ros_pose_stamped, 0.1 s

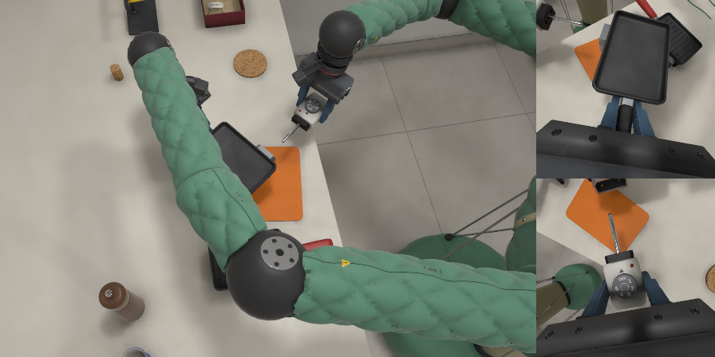R 686 34 110, 4 26 -97, 98 -18 -1, 54. L 858 220 114, -55 12 -82, 21 98 1, 22. Camera 528 599 1017, 16 -37 -92, -87 -49 4
right_pose: {position: {x: 0.6861, y: 0.0341, z: 0.1095}, orientation: {x: -0.761, y: -0.636, z: -0.098, w: 0.086}}
right_gripper: {position: 0.0542}
left_pose: {position: {x: 0.8584, y: 0.2196, z: 0.1139}, orientation: {x: -0.101, y: -0.949, z: -0.034, w: 0.296}}
left_gripper: {position: 0.0223}

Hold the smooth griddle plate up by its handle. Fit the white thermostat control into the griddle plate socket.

right_pose: {position: {x: 0.6880, y: 0.0444, z: 0.1098}, orientation: {x: -0.761, y: -0.635, z: -0.098, w: 0.086}}
right_gripper: {position: 0.0444}
left_pose: {position: {x: 0.8443, y: 0.2100, z: 0.1127}, orientation: {x: -0.085, y: -0.949, z: -0.030, w: 0.302}}
left_gripper: {position: 0.0000}
